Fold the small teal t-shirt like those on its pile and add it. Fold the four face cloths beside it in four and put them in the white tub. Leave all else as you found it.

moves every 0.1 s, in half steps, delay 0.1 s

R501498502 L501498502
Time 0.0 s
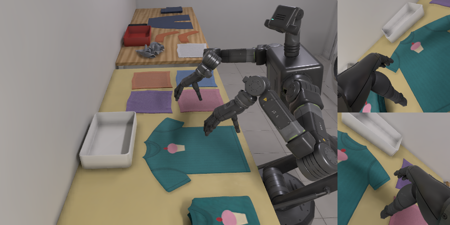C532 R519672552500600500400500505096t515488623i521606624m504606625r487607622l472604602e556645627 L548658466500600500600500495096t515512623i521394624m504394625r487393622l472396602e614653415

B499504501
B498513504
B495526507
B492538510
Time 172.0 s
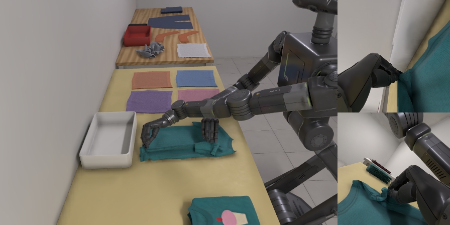C532 R545693495496562421497421438000t515540624i522550625m504549625r487547622l472549609e603674596 L471693488474569432593537503000t515453624i523445627m504455624r487453622l472451609e567639479

hold
hold
L502498496
L503498495
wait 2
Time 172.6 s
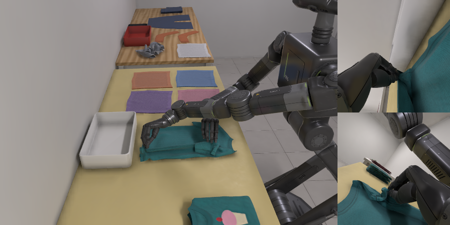C532 R545693495496562421497421438000t515540624i522550625m504549625r487547622l472549609e603674596 L471694487474569432593537503000t515453624i523445627m504455624r487453622l472451609e567639478

hold
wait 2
R504498499 L504496499 B501500500
R510498499 L510496499 B503500500
R516498500 L516498497 B507500500
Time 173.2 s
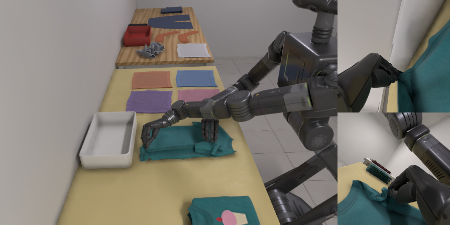C532 R545693495496562421497421438000t515540624i522550625m504549625r487547622l472549609e603674597 L471693487474569432593537503000t515453624i523445627m504455624r487453622l472451609e566639477

R520498499 L521500497 B510500500
R524500498 L524500498 B512500500
R527500498e515498514 L527498498 B513500500
R528498499e515498514 L528496499 B513500500
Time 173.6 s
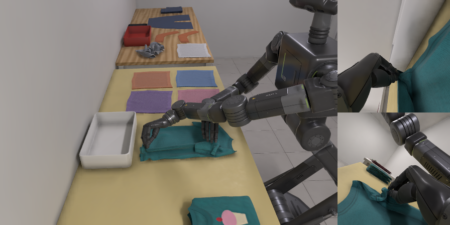C532 R545693495496562422497421438000t515540624i522550625m504549625r487547622l472549609e602674598 L471694487474569432593538503000t515453624i523445627m504455624r487453622l472451609e560640469

R528498499e516498513 L528496499e492496478 B513500500
R526498499e515500508 L523498499e495496485 B510500500
R517498499e510500505 L517498499 B507500500
R511498498e505502503
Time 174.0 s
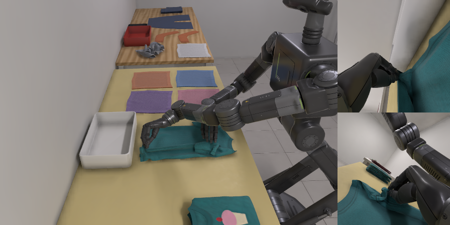C532 R545693495496562422497421438000t515540624i522550625m504549625r487547622l472549609e600674600 L471693487474569432593538503000t515453624i523445627m504455624r487453622l472451609e553640463

Re501500502
hold
hold
hold
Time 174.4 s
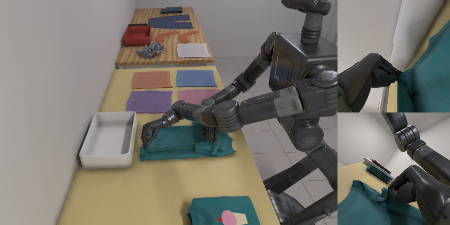C532 R545693495496562422497421438000t515540624i522550625m504549625r487547622l472549609e600674601 L471693487474569432593538503000t515453624i523445627m504455624r487453622l472451609e552640462

hold
R502498499
hold
L503496497
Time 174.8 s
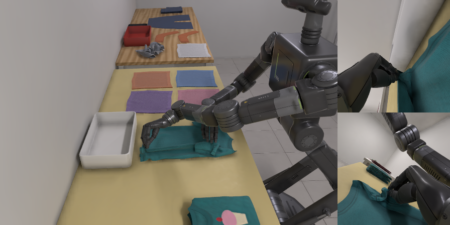C532 R545693495496562422497421438000t515540624i522550625m504549625r487547622l472549609e600674601 L471694487474569432593537503000t515453624i523445627m504455624r487453622l472451609e552640462

hold
hold
hold
R501496502 L501498504
R501494507 L502496509
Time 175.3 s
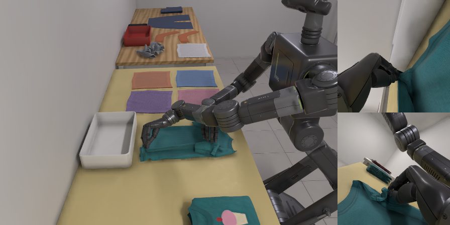C532 R545693495496562422497421438000t515540624i522550625m504549625r487547622l472549609e600674601 L471693487474569432593537503000t515453624i523445627m504455624r487453622l472451609e552640462

R502494511 L502496514e508508519
R502496514 L500496516e511510525
R502498514 L501500517e511508528
R500500516 L501500517e506502529
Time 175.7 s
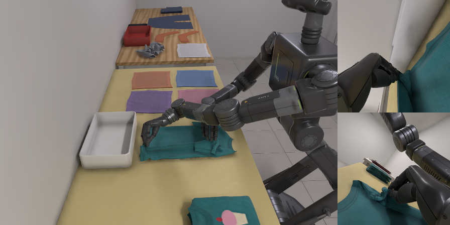C532 R545692498496562421497421438000t515540624i522550625m504549625r487547622l472549609e600673602 L471693491475569432593537503000t515453624i523445627m504455624r487453622l472451609e554641465

R500502516 L500504516e508502530
R502504514 L500506516
R502506509 L502508511
R502504506 L502506506
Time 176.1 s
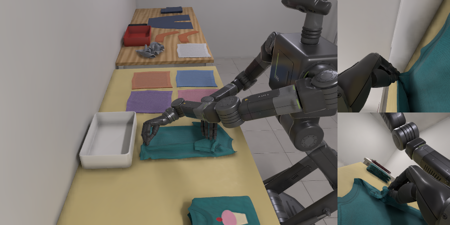C532 R545693501496562421497421438000t515540624i522550625m504549625r487547622l472549609e602672604 L471695494475569432593537503000t515453624i523445627m504455624r487453622l472451609e555641471

hold
L502500499
hold
hold
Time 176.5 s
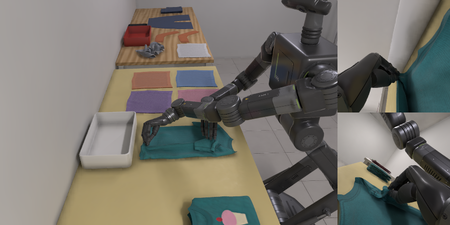C532 R545694502496562421497421438000t515540624i522550625m504549625r487547622l472549609e602672604 L471696495474569432593537503000t515453624i523445627m504455624r487453622l472451609e556642473

hold
R500500500t505532483i497482491m501492495r500502500l500501500 Lt505469483i496523490m501505497r500499500l500499500
R501500502t502515493i499496497m500502498r500508500l498508501 L503498500t502488493i498508496m500494499r500492500l499493501
R501500502t501495500i499511500m500515501r500520502l499516501 L501500502t501511499i498495498m500487501r500485500l499484501
R503500503t500487501i500515501m500513500r499521502l500518500 L503502503503500500500t500519501i499488499m499483501r500483500l500482500
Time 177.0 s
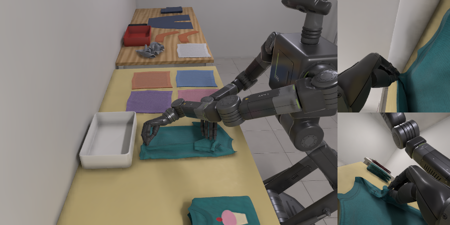C532 R545694502496562422497421438000t515541623i522552626m504551625r487551622l471553610e602672604 L471696495474569432593537503000t515452623i523443627m505452623r487449622l472447610e557642473

R501500504502500499500t501483502i499516500m500515500r500513500l501512499 L503502503t500524502i498488499m500487502l501486499
R501500504t500488501i499510500m500507500r501504498l501506499 L503500503503500500500t500518501i499492499m500489501r500493500l501494499
R500500503t500496500i499503499 L503500503503500500500t500506500i499499499
R503502503 L501500502
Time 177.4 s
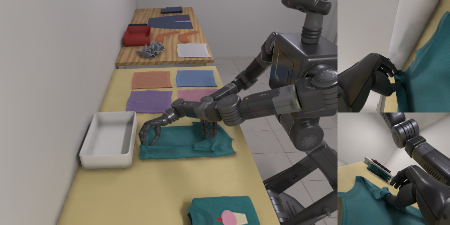C532 R545694503496562422497422438025t515527624i521568626m504567625r487567622l472568609e602672604 L471696496474570433593537504025t515475624i521432625m504436625r487434622l472431609e557642475

L501500502t500498500
R501500502 L501500502501502502500
R500498500
Lt500496499m500501500r500505500l500504500
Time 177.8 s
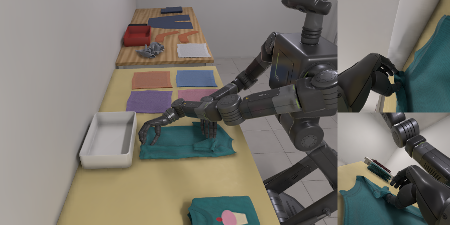C532 R545695504496562422497422438025t515527624i521567625m504567626r488567622l472569609e603672604 L471697497474571434593538504025t515473624i521434625m504434625r487433622l472431609e557642475

Lt501491498i500503499m500502499
Lt501486497i500506499m500503499
Lt501488497m500503499l501502500
Lt499507502i500498501m500498501r500496500l501496500
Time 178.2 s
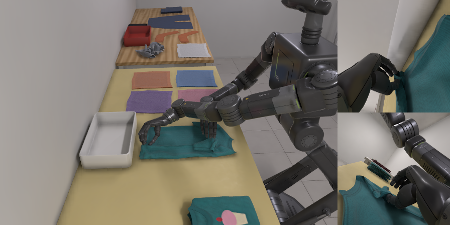C532 R545695504496562422497422438025t515527624i521567625m504567626r488567622l472569609e603672604 L471697497474571434592538503011t516463622i521437624m504436624r487438622l472435609e557642475

hold
R503498500 L502496499502500499500l500496500
R502496514504498499500 L505490506507502496500
R500494531508500501500 L509484513515504495500
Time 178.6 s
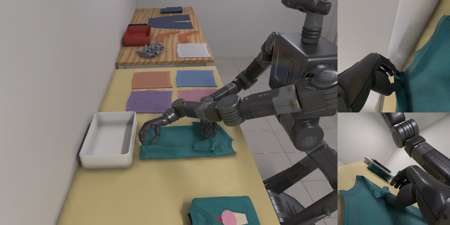C532 R545695504496562422497422438025t515527624i521567625m504567626r488567622l472569609e603672604 L471697497474571435593538504022t515471624i521435625m504434625r487434622l473432609e557642475

R498490544511502501500 L513476515520508496500
R497488552514506498500 L516470510523512493500
R491482557517514496500e510452557 L521464497523518490500
R487478561519522494500e515440564 L527460485524522488500
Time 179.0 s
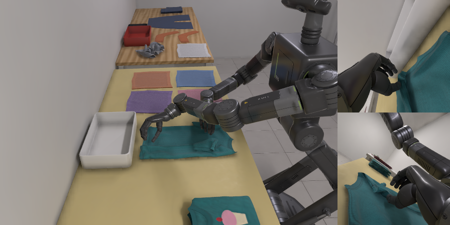C532 R544693514495569428494428431025t515527624i521567625m504567626r488567622l472569609e604667611 L473693500473581447594533502023t515473624i521434625m504434625r487434622l473431609e553641464

R484474564520528493500e515432564 L533458474522524486500
R481472564520528493500e512428561 L536454469521524487500
R477474562520528493500 L541456468521524487500
R472474556522528495500 L542458466521524487500
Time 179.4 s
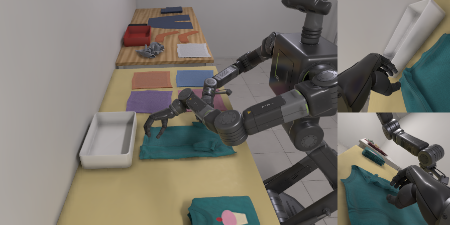C532 R540689526487578438480437425025t515527624i521567625m504567626r488567622l472569609e606654624 L479686497473589462596526492023t515473624i521434625m504434625r487434622l473431609e551639442

R468474549523528493500 L544462465522526486500
R467478541522528492500 L545468467522526486500e520484407
R466482531520528493500 L545474472520524486500
R467486520519526494500 L541478478518522487500
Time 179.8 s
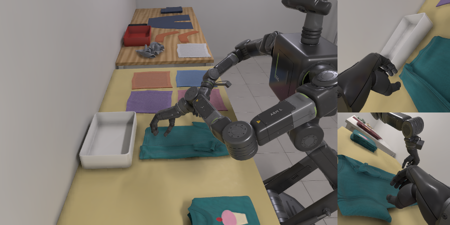C532 R534685537481587454462450422025t515527624i521567625m504567626r488567622l472569609e603639632 L487679491476595481596520479023t515473624i521434625m504434625r487434622l473431609e554637422

R464490510515528493500 L543484482514522488500
R458496507512530490500 L544490486508522491500
R453498503510532487500 L546492489505522493500
R449496504511534485500e473534478 L546492489503520492500
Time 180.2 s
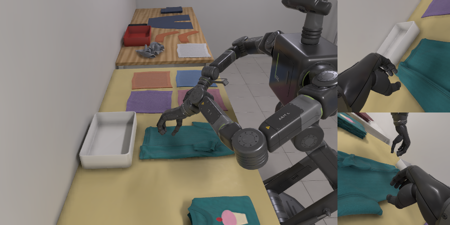C532 R526684541478592468445461426025t515527624i521567625m504567626r488567622l472569609e599634632 L496676488481598493593516466023t515473624i521434625m504434625r487434622l473431609e558635409

R446496504511534488500 L546494489503520492500
R443496504511534488500 L546494489503520492500
R442498503511534488500 L549494490503520492500
R439496502511532488500 L549492490503522492500
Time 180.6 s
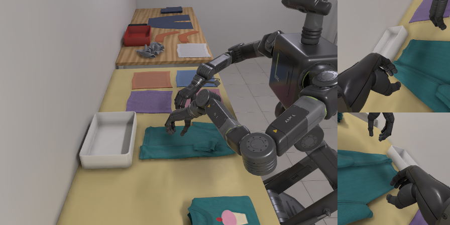C532 R514684542482596481424474440025t515527624i521567625m504567626r488567622l472569609e593642627 L507674487486599498587511452023t515473624i521434625m504434625r487434622l473431609e563634402

R435496501511532488500 L550494491503522492500e520484467
R433496502510532487500 L549496492503520492500e519484470
R435496501511530488500 L547498494503518492500e518488474
R443498501509526489500 L543498495502518493500
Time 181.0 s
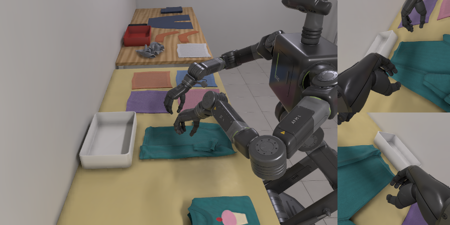C532 R500684543488599491411485458025t515527624i521567625m504567626r488567622l472569609e582647618 L516674485491600502579508440023t515473624i521434625m504434625r487434622l473431609e567631396

R453498501508520494500 L536498496502514496500
R464496501506516495500 L526496496502510496500
R482498500503510497500 L517498499
R494498500
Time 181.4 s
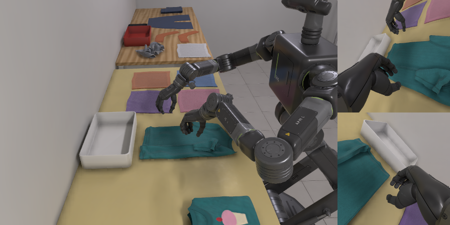C532 R492684544492600497405491469025t515527624i521567625m504567626r488567622l472569609e573649610 L522674485495600504574507433023t515473624i521434625m504434625r487434622l473431609e570630392

L503498500500502500500
hold
hold
hold
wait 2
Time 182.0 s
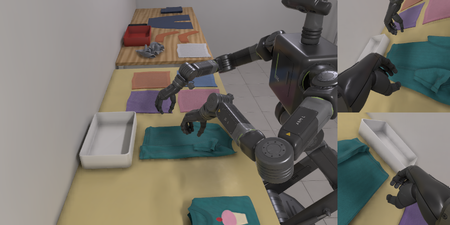C532 R491684544492600497405492470025t515527624i521567625m504567626r488567622l472569609e572649609 L523674485495600504573506432023t515473624i521434625m504434625r487434622l473431609e570630392

L501498502
hold
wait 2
R493498495502502499500t500502500i500501500m500499500r500499500l500499500 L512500514500504500500t500499500r500502500l500503500
R485498492500504497500t500506499i500498500m500498499 L522500531499510498500t501491498i500503499m500502499
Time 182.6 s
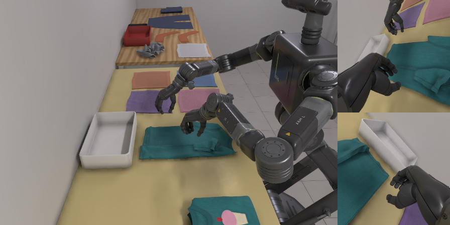C532 R491684544492600497405492470025t515527624i521567625m504567626r488567622l472569609e572649609 L523674485495600504573506432023t515473624i521434625m504434625r487434622l473431609e570630392

R478500487500506497500t500501500i500499500m500499500 L532502546499518498500t500497500i500502500m500502500l500502500
R474502485500508497500i500498500 L537504555497522500500t501493498i500503499m500502499l500501500
R473504484502510496500 L542506564497524500500t501485495i500508498m500504499
R473504484502512496500 L542508567497524497500t500499500i500499500m499500500
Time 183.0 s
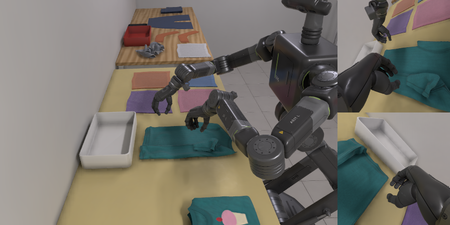C532 R486685541495600498403494475022t515529624i521565625m504566626r488566622l472568609e569650604 L529675495497600503564505424015t516466623i521437625m504436625r487436622l472434609e566631397

R474506485502512496500 L539512567497526497500t500493499i500503500m500502500
R476508484500510497500 L536514567497526497500t499511503i500496502m500499501e469506553
R478508487500510497500 L533516566499526498500e470504554
R481508487502510496500 L532516565497524500500
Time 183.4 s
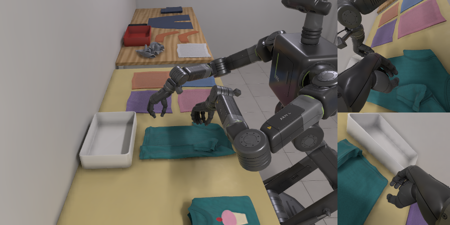C532 R481686538498600499402497482022t515528624i521565625m504566626r488566622l472568609e564650597 L536678508499600502550502413010t515463623i521438625m504437625r487436622l472434609e560634407

R482510489502510496500 L530520566497524500500
R484510490502510499500 L527520566499524498500
R485512492502508499500 L525522566499524498500
R488512492500506500500 L523526564500522500500
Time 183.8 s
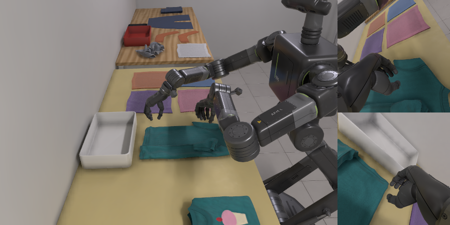C532 R477689536500600500401500489022t515528624i521565625m504566626r488566622l472568609e561650592 L542682522500600500534500406017t515469624i521437626m504437625r487436622l472434609e554635419

R489514493500506500500 L521530564501520502500
R491516492500506500500 L519534562503518500500
R494516492500506500500 L517534557500516500500
R493514495 L513532549500514500500
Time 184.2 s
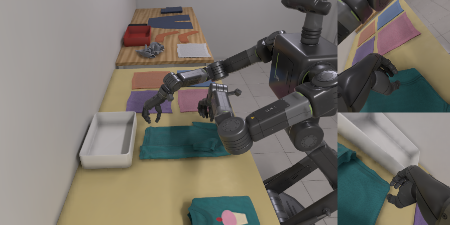C532 R475692535501600500400501493022t515528624i521565625m504566626r488566622l472568609e559651588 L545688533500600500522500403017t515469624i521437626m504437625r487436622l472434609e552639431

R497510497501504502500 L510526536500512500500
R499506496 L508520528501510502500
R500502497500502500500 L505508515
hold
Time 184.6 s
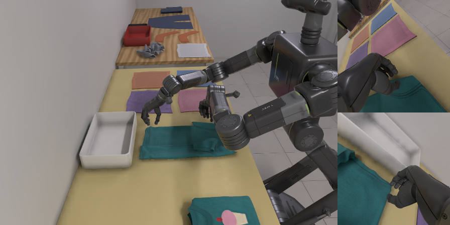C532 R474695534500600500400500496022t515528624i521565625m504566626r488566622l472568609e559652586 L547694542500600500513500401017t515469624i521437626m504437625r487436622l472434609e552642440

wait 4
R502496499
hold
hold
R502502499 L503502497500502500500
R500506500 L506508498500504500500
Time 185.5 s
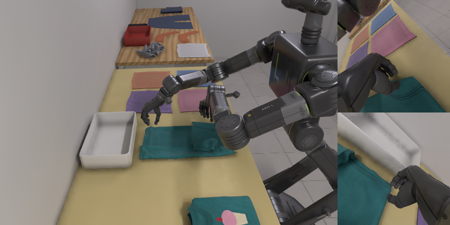C532 R473695535501600500400501496022t515528624i521565625m504566626r488566622l472568609e559652586 L547694542500600500513500401017t515469624i521437626m504437625r487436622l472434609e552642440

R498512501 L507514496502506499500
R497514503 L509518498502508499500
R497516503500500503500 L507518496500510500500
R497516503 L509518498500508500500e500498503
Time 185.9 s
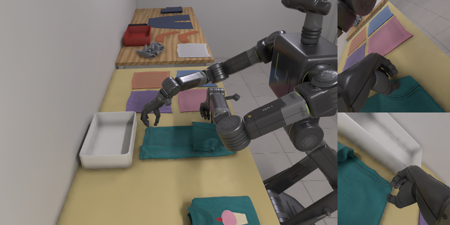C532 R473698535501600500400501496022t515528624i521565625m504566626r488566622l472568609e559653585 L548697542500600500508500400017t515469624i521437626m504437625r487436622l472434609e553643440

R498512504 L509512498500506500500e498498501
R498506501 L506508498500504500500
R502502499
hold
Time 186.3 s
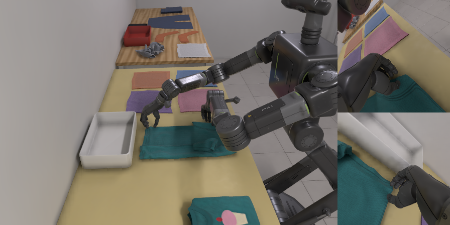C532 R472700536499600500400499496022t515528624i521565625m504566626r488566622l472568609e560654585 L549700542500600500504500400017t515469624i521437626m504437625r487436622l472434609e553643440

R502498499
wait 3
R503500497 L502500499
R503506497 L502508499
R502512499 L503514497
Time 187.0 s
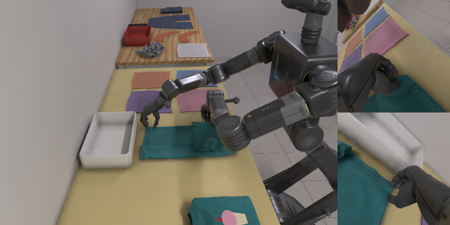C532 R472701536499600500400499496022t515528624i521565625m504566626r488566622l472568609e560654585 L549700542500600500504500400017t515469624i521437626m504437625r487436622l472434609e553643440

R502514499 L503514497
R502512499 L502510499
R503508497 L502508499
R503508497 L502508499
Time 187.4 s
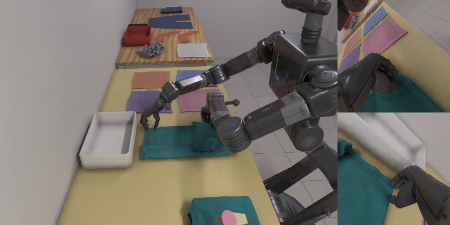C532 R472703536499600500400499496022t515528624i520564625m504566626r488566622l472568609e560655585 L549703542500600500504500400018t515470624i521437626m504437625r487436622l472434609e553645441

Ri501501501
Lt500500501
R503506500i501502501 L502504499
Lt501500501
hold
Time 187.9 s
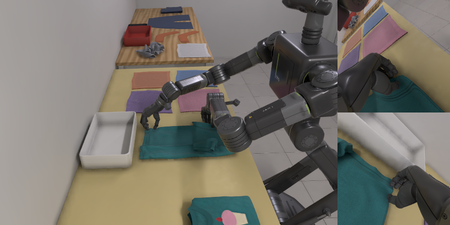C532 R472703536499600500400499496021t514528624i521564625m504566626r488566622l472568609e560655584 L549703542500600500504500400018t515470624i521437626m504437625r487436622l472434609e553645441

Ri500503501
hold
Ri500504501
Rt501501501i500500501m500498500r500498500l501498500 Lt501498500i500502500m500501500r500502500l500502500
Rt501505500i500496500m500494500r500495500l501495500 Lt500494500i500506500m500505500r500505500l500505500
Ri500495500 Lr500506500l500505500
Rt500506500i500494500m500494500r500495500l500495500 Lt500494500i500506500m500505500r500506500l500505500
Rt500505500i500495500m500494500r500495500l500495500 L500504497t501494500i500506500m500505500r500506500l500505500
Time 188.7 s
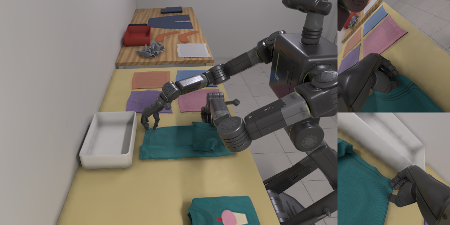C532 R472703536499600499400499496015t515531625i521561626m504561626r488562622l473564609e560655584 L549703542500600500504500400011t514466625i521441626m504440625r487440622l472438609e553645441

Rt500505500i500495500m500494500r500495500l500495500 Lt501494500i500506500m500505500r500506500l500505500
Rt500506500i500494500m500494500r500495500l500495500 L502504499t501493499i500507499m500505500r500506500l500506500
R504506502t500506500i500494500m500494500r500495500l500495500 Lt501492500i500507499m500505500r500506500l500506500
Rt500506500i500494500m500494500r500495500l500495500 Lt500497499i500506498m500506500r501506500l500506500
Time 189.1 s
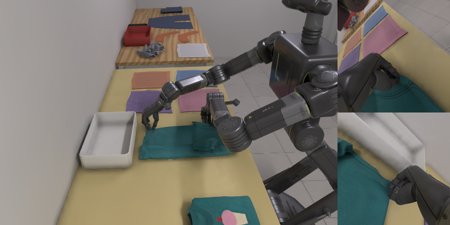C532 R472703536499600499400499496005t515535625i521556626m504555626r488557622l473559609e560655584 L549703542500600500504500400002t515463625i521446626m504445626r487446622l472443609e553645441

Rt500508499i500493498m500494499r500495500l500495500 Li500504499m500506500l501505500
Rt500509499r500495500l500495500 Lt501493497i500502499m500502499
Rt500509497i500494498r500495500l500495500 Lt503478492i499508497m500504497
R504506502502502499500t502524490i499488495m501493496 Lt504465484i498516493m501507495
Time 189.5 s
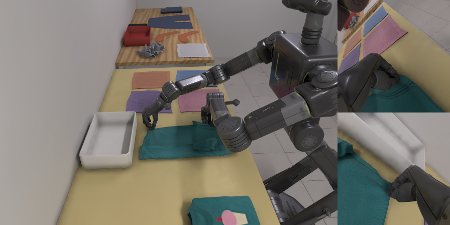C532 R472703536499600499400499496000t515537626i521550626m503550626r488551622l472552609e560655584 L549703542500600500504500400000t514461625i521451625m504450626r488452622l472451610e553645441

Rt505538481i498481491m502489494 Lt506459479i498518491m501510494
Rt506543477i497478489m502487493
R501504502i497483491
L502504499i498520490
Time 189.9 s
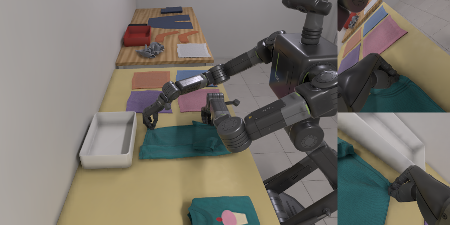C532 R472703536499600500400499497000t516540625i521547624m506550626r488547622l472549609e560655584 L549703542500600500504500400000t512453623i521451625m503448626r488452622l473451609e553645441

Lt508470482
Rt507538479i497481490
hold
Lm502511494
Rt507531482
R501500502503500500500 L502500496502500499500
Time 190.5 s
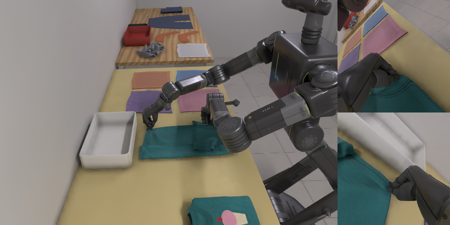C532 R472703536499600500400499497000t512549622i521546624m502548626r488547622l472549609e560655584 L549703542500600500504500400000t512449622i521452625m503449625r488452622l473451609e554645441

R502494499507500502500 L502492493507500499500
R502486496512500505500 L502484490514498501500
R502476490518500508500 L502474487521498503500
R502470487522500510500 L505470485525498502500
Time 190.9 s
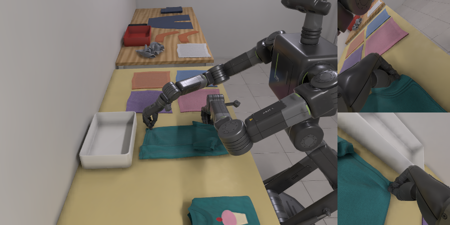C532 R472702536497600505400497497000t512549623i521546624m502548626r488547622l472549609e560655584 L549702541500600507505507400000t512449622i521452625m503448626r488452622l473451609e554646438

R503472485525500510500 L504472483527496501500
R501476483526500509500 L503474482527496501500
R501476483523502509500 L503476482528496502500
R501476483523504509500 L502476480529496504500
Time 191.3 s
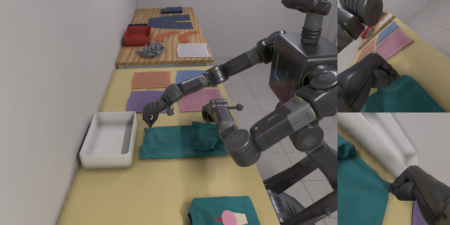C532 R472697534491598520400492496000t512549622i521546624m502548626r488547622l472549609e558653580 L550697539499597522507522403000t512449622i521452625m503448626r488452622l473451609e558649428

R502480480523504509500t503495502i500504501m502502500r500504500l500504500 L504478480528496502500
R500480479523504509500 L505480478527496504500t503504501i500499500m501502499r500497500l500498500
R502482477523504509500t502495501i500504501m501502500 L503482476527494504500l500496500
R502484477523504509500t502500499i500499500m500499499 L503484476528494502500t504499499i499502498m501504498
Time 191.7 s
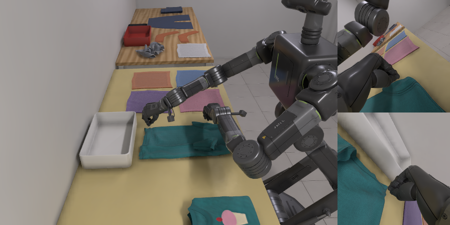C532 R471693530485592537401485497000t513546624i522551626m504551626r488550622l472552609e555652574 L550692535495590543509543410000t512451622i521451625m503448626r488451622l473450609e564652418

R502488477523502509500t501500499m500499499 L503486476528496502500t503491495i499507497m501505497
R502492477521502509500t501499500i500499500 L503490476527496504500t503492496i500506498m500504498
R502494475521504509500m500500499 L502494475525494505500t502500499i501502500m500502499
R502496475519504507500t501499500m500501500 L504496471524494503500t501503501i500500501m500501500
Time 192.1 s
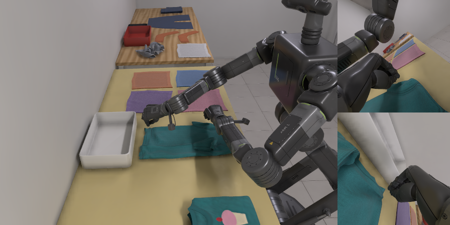C532 R471691526481584551402480496000t513546623i522550626m503550626r488551622l472553609e553651567 L550689531491580559511560421000t512451622i522451625m503448626r488450622l473447609e569653409

R502498472516504507500 L504496468521494503500t501503500i500499500
R502500472516504507500t500499500i501500500 L504496465521492503500
R504500471516504507500 L507500465520492504500t501503500i501498501
R505498469516504507500t500499500e496488449 L507500465518492503500t501501500i501498501
